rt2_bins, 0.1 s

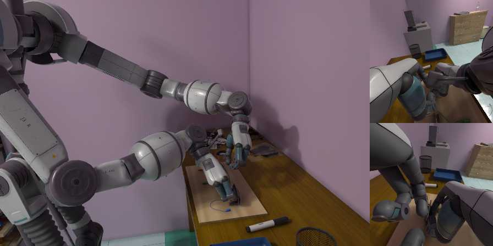R 684 -52 19, 45 3 -89, 7 -100 0, 4, tips 24 40 133, 26 76 135, 9 55 92. L 688 14 100, -36 -12 -93, -30 95 0, 5, tips 24 -40 133, 27 -77 135, 9 -54 93. Base. Camera 606 -849 535, -8 96 -28, 99 6 -8

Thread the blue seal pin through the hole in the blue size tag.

0 128 128 128 128 128 128 255 128 128 128 128 127 128 128 128 128 128 128 128 128 128 128 246 128 128 128 128 128 128 128 128 128 128 128 128
